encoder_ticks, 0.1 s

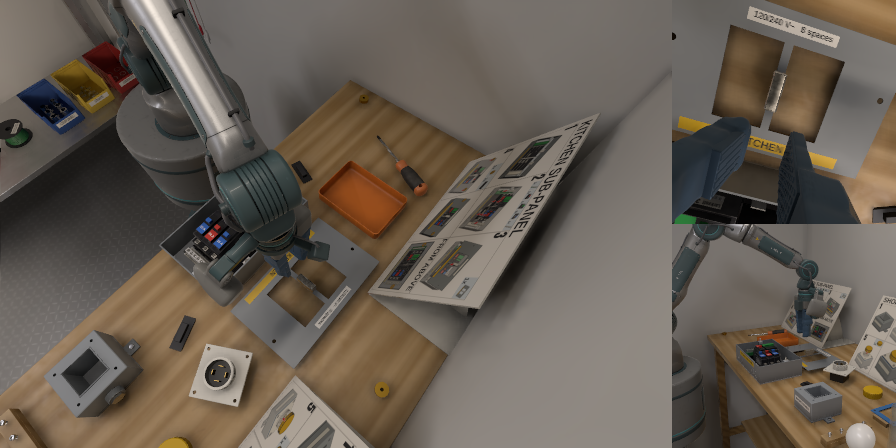R joints 16 26 95 -1 59 162, 566 -156 118, -1 -2 -100, 4 -100 1, 26. Torso joints 103. Base. Camera 781 -261 713, -30 34 -89, 76 65 -1
2228,2346,3125,2035,2724,3896,26,103,0,0,2048

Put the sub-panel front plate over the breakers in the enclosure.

2217,2390,3091,2043,2709,3903,26,103,0,0,2048
